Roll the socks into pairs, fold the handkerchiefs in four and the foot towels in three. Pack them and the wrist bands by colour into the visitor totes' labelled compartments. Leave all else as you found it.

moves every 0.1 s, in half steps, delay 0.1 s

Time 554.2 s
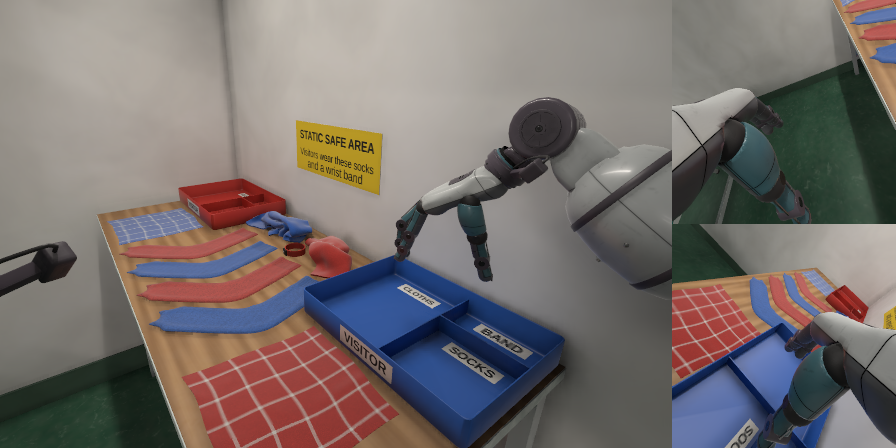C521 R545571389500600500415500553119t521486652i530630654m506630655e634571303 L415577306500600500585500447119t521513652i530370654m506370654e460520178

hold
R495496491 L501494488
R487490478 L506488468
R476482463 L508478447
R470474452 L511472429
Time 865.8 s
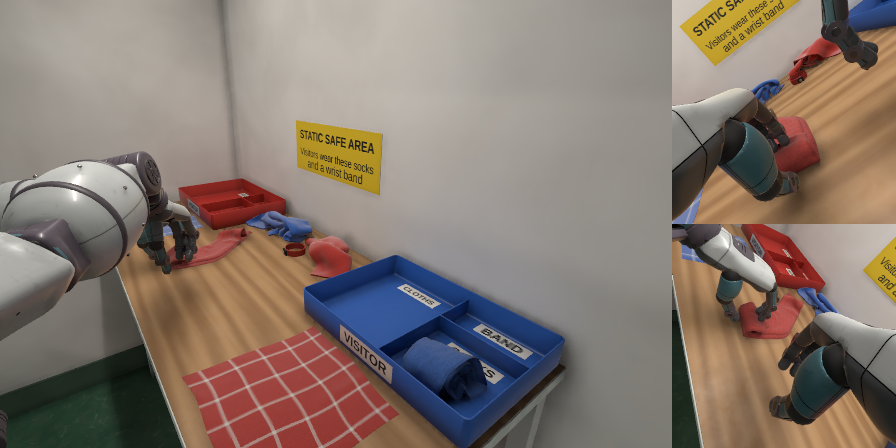C521 R408596438500600500517500599042t521526653i530589655m506589655e416547297 L386612480524596514416528454042t521473653i530411655m506411654e236584462

hold
L500502500
L500504500
L500506500
L502504500
L502504500
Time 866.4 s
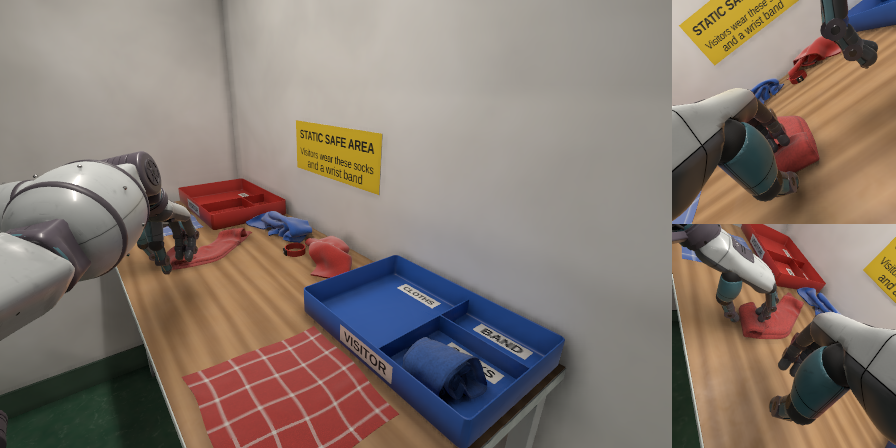C521 R408596438500600500517500599042t521526653i530589655m506589655e416547298 L386613480524596514416528454042t521473653i530411655m506411654e236584461

hold
L500504500
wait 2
Lt500496500i500504500m500503500
L502504502t500495500i500505500m500504500
Lt500495500i500505500m500504500
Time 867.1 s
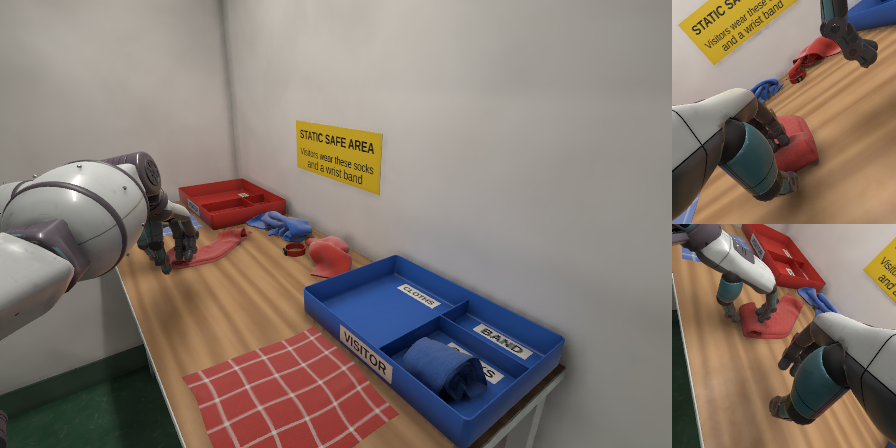C521 R408596438500600500517500599042t521526653i530589655m506589655e416547298 L386613480524596513416527454038t521471653i530413655m506413654e236585461

L504502502t500496500i500505500m500504500
L504502502t500497500i500505500m500504500
L504504502t500497500i500505500m500504500
Lt500497500i500505500m500504500
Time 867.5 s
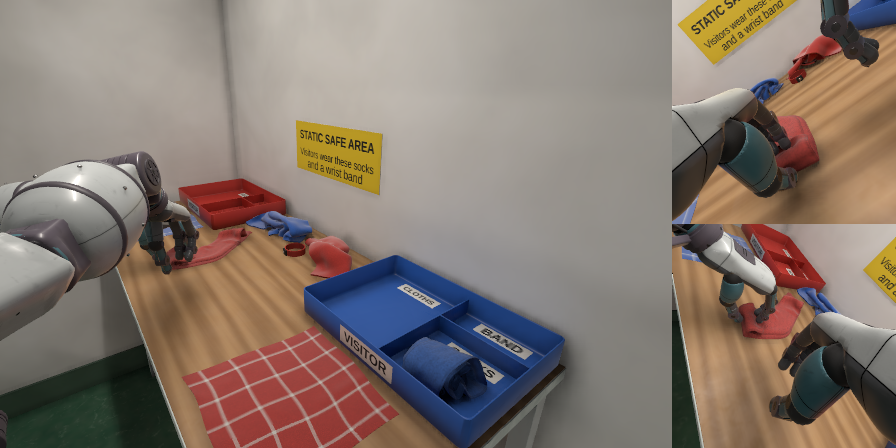C521 R408596438500600500517500599042t521526653i530589655m506589655e416547298 L387613480524596513416528454027t522466653i530419655m506418654e237585461

L502504500t500497500i500506500m500504500
L504504502500498500500t500497500i500506500m500504500
Lt500497500i500506499m500504500
L504502502t500496500i500507499m500504500
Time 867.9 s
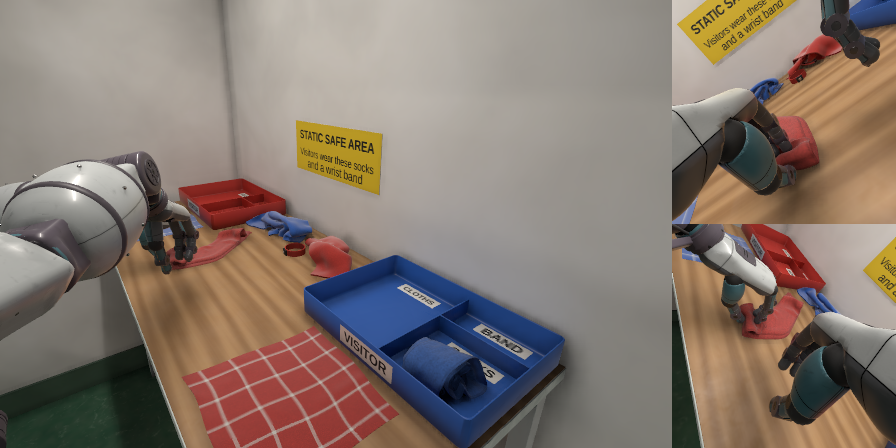C521 R408596438500600500517500599042t521526653i530589655m506589655e416547298 L387614480524596514416527453019t522463653i530425655m506422654e238585461

Li500506500m500505500
L504504502t500496500m500505500
Lt500496500i500506500m500505500
L502504502t500495500i500507499m500505500
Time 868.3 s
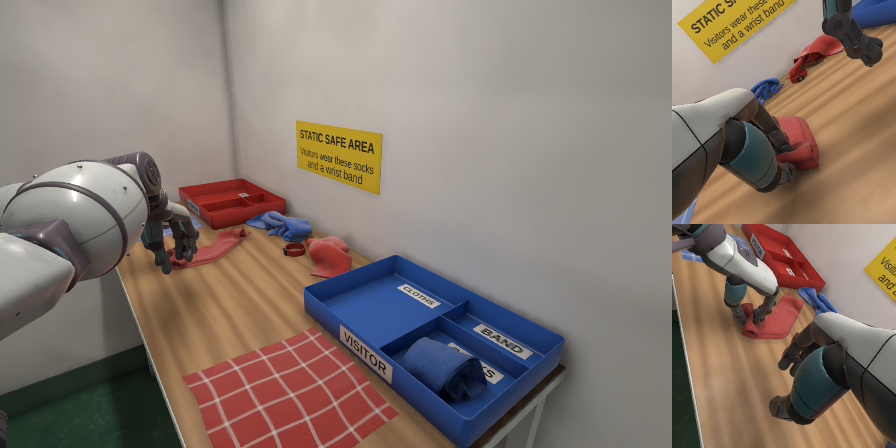C521 R408596438500600500517500599042t521526653i530589655m506589655e416547298 L388614481524596514416528453010t521460653i530431655m506427655e238585461

L502504502t500494500i500508499m500505500
Lt500496500i500504499m500506500
Lt500498499i500503499m500506499
Lt501489497i500509497m500504498
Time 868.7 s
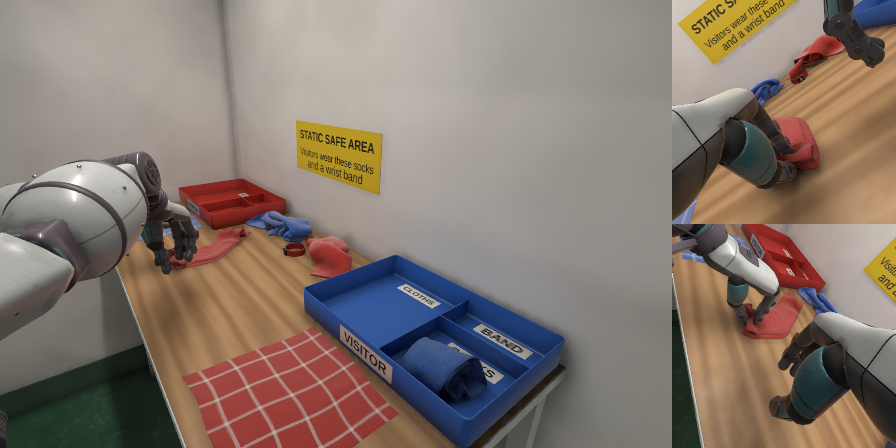C521 R408596438500600500517500599042t521526653i530589655m506589655e416547298 L388613481524596514416528453006t521460655i530435655m506431656e238585461

L500506500t502476492i499515494m500507496
Lt504464487i498521491m501510495
Lt504462485i498523490m501510495
hold
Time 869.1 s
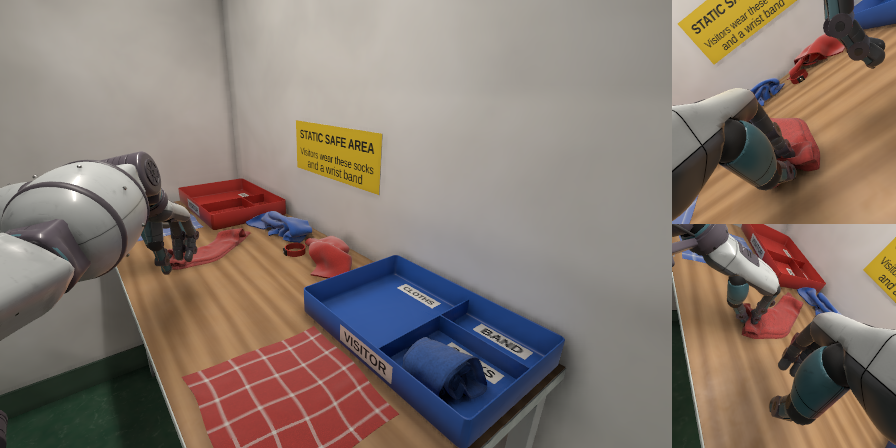C521 R408596438500600500517500599042t521526653i530589655m506589655e416547298 L388614481524596514416528453003t522459654i531438655m506434654e238585461

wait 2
R500502500 L500500500498500502500
L502500502495500505500t504463485
L503496504495500507500
L505492505495500509500
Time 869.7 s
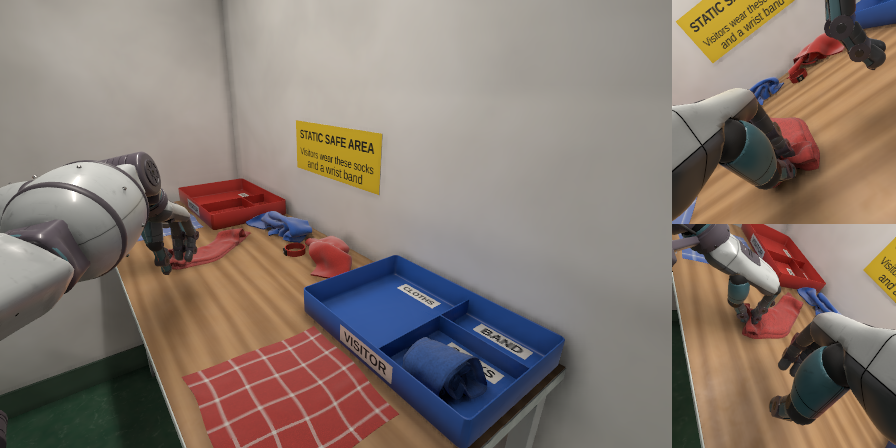C521 R408596438500600500517500599042t521526653i530589655m506589655e416547297 L388613481522597512416525452003t521459654i530437655m506435654e240585463

L506488503495500509500
L505484505495500509500
L505484505495498511500m500508496
L507484505493498511500
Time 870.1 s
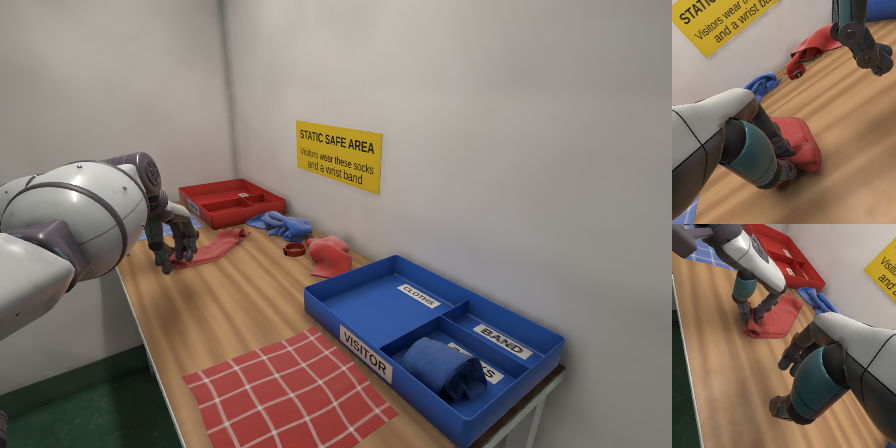C521 R408596438500600500517500599042t521526653i530589655m506589655e416547297 L389611482515598508414517451002t521459654i530438655m506435653e246585466

L508488503493500511500t504462485
L505490505495500511500m501508496
L505492505495498511500
L507494505493498509500
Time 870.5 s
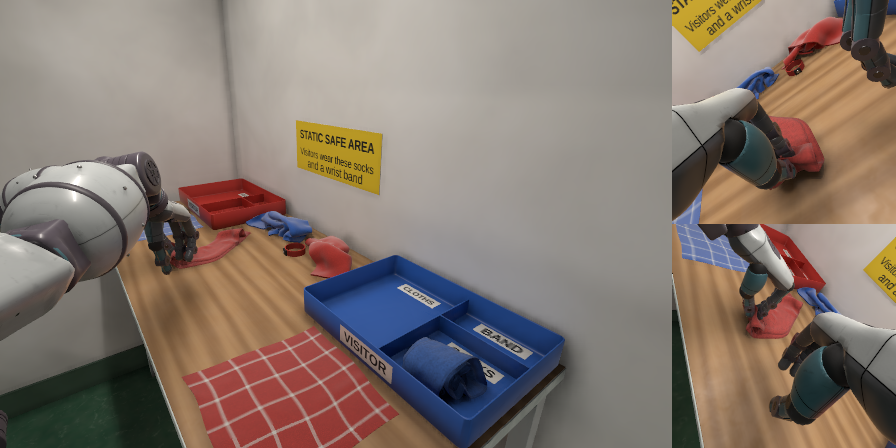C521 R408596438500600500517500599042t521526653i530589655m506589655e416547297 L390608482507600504414508450002t521459654i530438655m506436653e252584469

L507496505493498509500
L507496507495498511500
L509494505495498511500
L509494505493498509500
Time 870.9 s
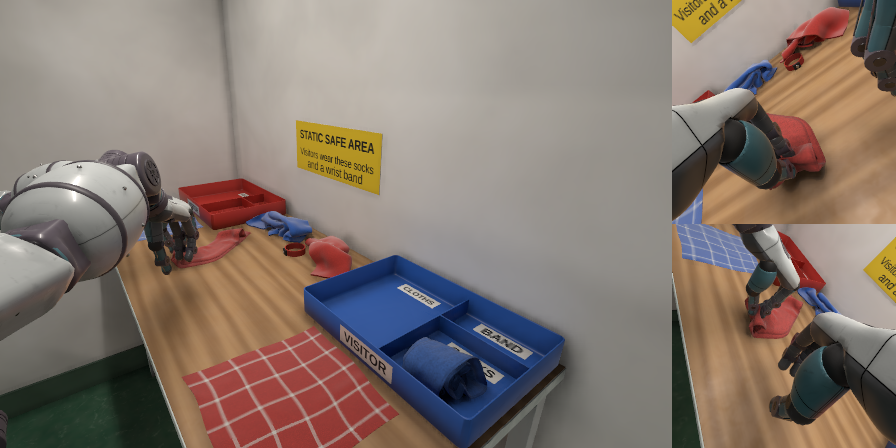C521 R408596438500600500517500599042t521526653i530589655m506589655e416547297 L391607483500600500414500448002t521459654i530438655m506436653e258584471

L509496505493498509500
L507496507495498511500
L507494507495498511500
L507496505493498509500
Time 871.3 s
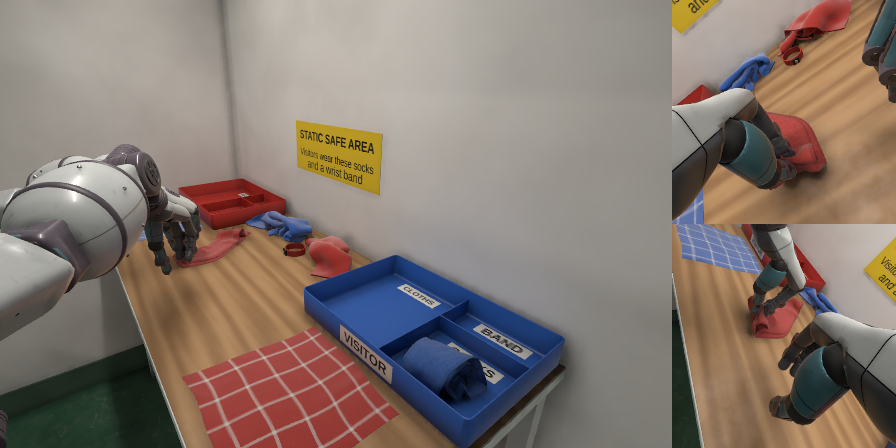C521 R408596438500600500517500599042t521526653i530589655m506589655e416547297 L393606484493600495415491447002t521459654i530438655m506436653e265583473

L509496505493496509500
L507496505495498511500
L509494507495498511500
L507496507495498511500
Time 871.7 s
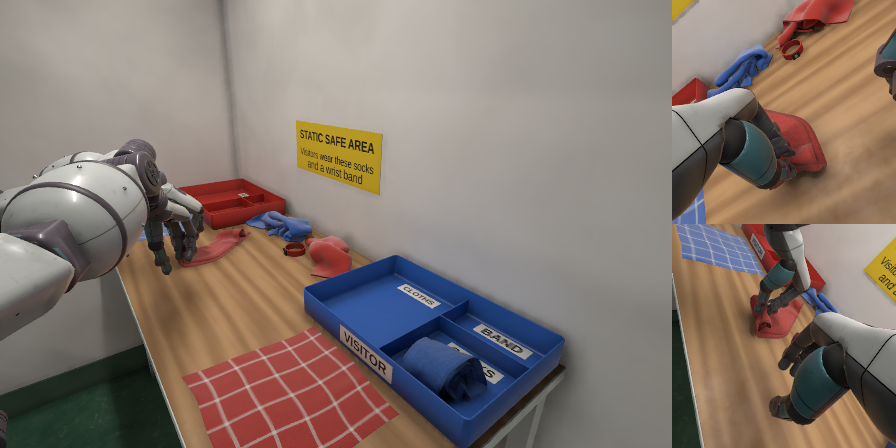C521 R408596438500600500517500599042t521526653i530589655m506589655e416547297 L394605485486599491417483446002t521459654i530438655m506436653e271583474

L509496507493498509500
L507496505493498509500
L509498505493496509500
L509500507495496509500
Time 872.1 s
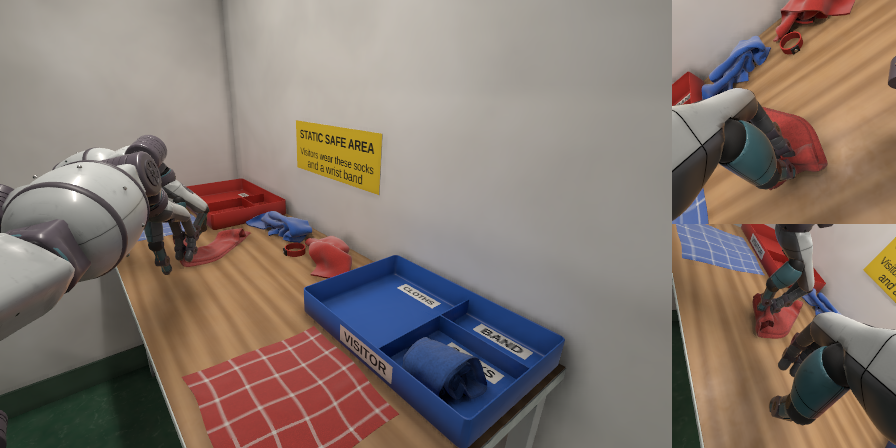C521 R408596438500600500517500599042t521526653i530589655m506589655e416547297 L395604486479597485420475446002t521459654i530438655m506436653e278581475

L509502507495496509500
L509502507493496509500
L509502507493496509500
L509502509493496509500
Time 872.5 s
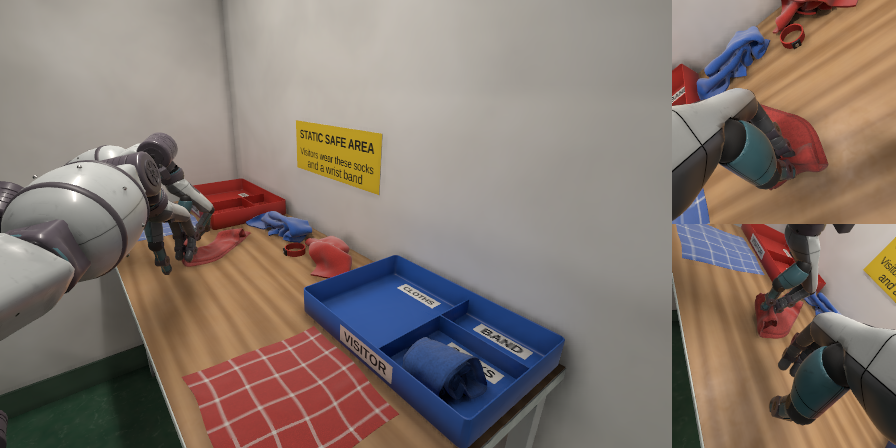C521 R408596438500600500517500599042t521526653i530589655m506589655e416547297 L397605487474594480423467445002t521459654i530438655m506436653e283580476

L511500509495496509500
L509502509495496509500
L509502507493496509500
L509502507493496507500
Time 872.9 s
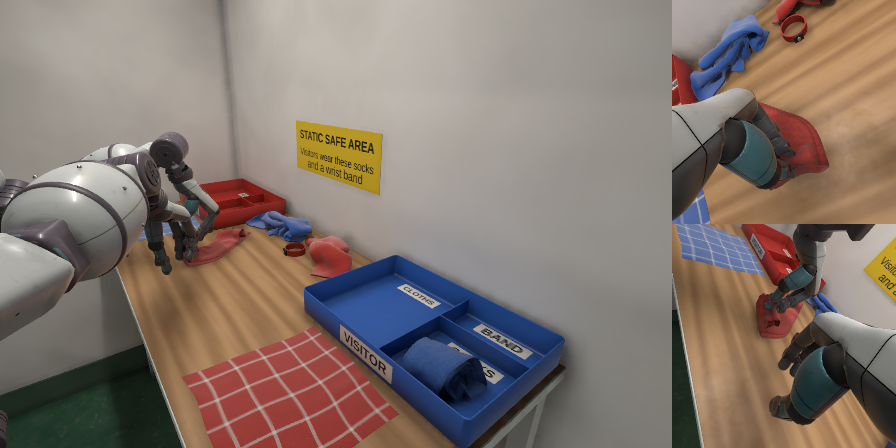C521 R408596438500600500517500599042t521526653i530589655m506589655e416547297 L399605489468591475428459444002t521459654i530438655m506436653e289579476

L509502507493496507500
L509502509495496509500
L509502509495496509500
L509502507493496509500
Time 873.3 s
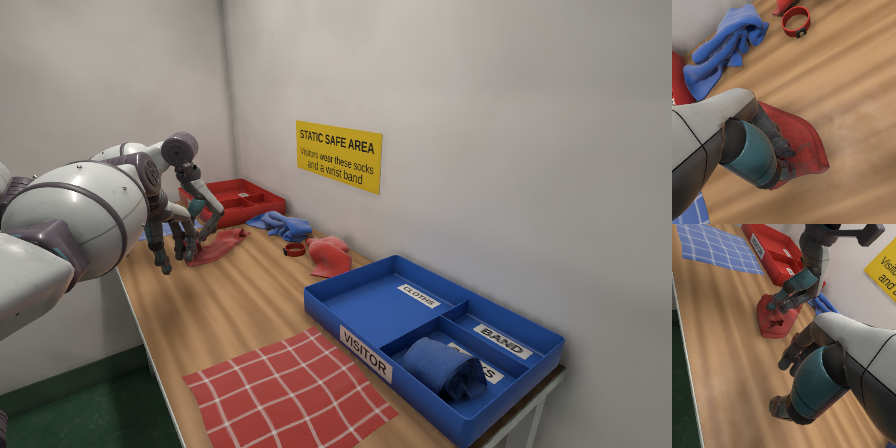C521 R408596438500600500517500599042t521526653i530589655m506589655e416547297 L401605491463588470432452444002t521459654i530438655m506436653e295577477

L509504507493494509500
L509504509493494507500
L509508509493496507500
L509506509493496507500
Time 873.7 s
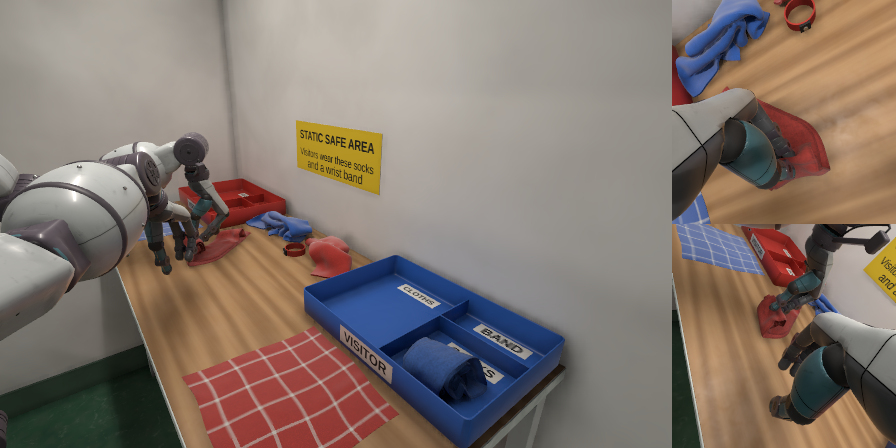C521 R408596438500600500517500599042t521526653i530589655m506589655e416547297 L402606492459584463437445445002t521459654i530438655m506436653e300575477

L511508509493496507500
L511510509493494507500
L511510509493494507500
L509508509495494507500
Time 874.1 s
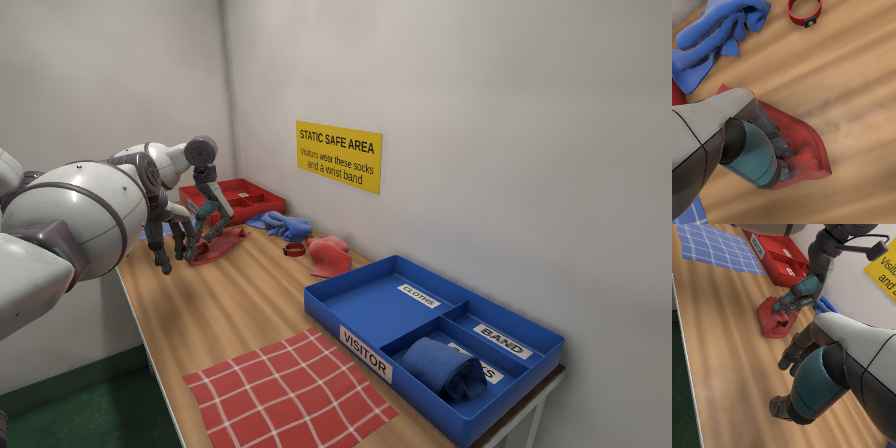C521 R408596438500600500517500599042t521526653i530589655m506589655e416547297 L404608494456579457442439446002t521459654i530438655m506436653e305573477

L507508509495496507500
L507506509495496507500
L507504507495498505500
L505504505498498502500
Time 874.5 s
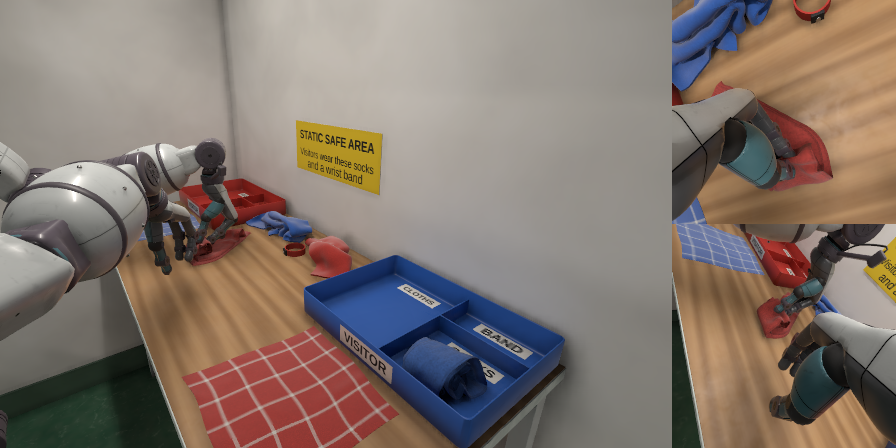C521 R408596438500600500517500599042t521526653i530589655m506589655e416547297 L406609495454575453448434446002t520459654i530438655m506436653e309571478

hold
L500500500500500500500
R500500500
hold
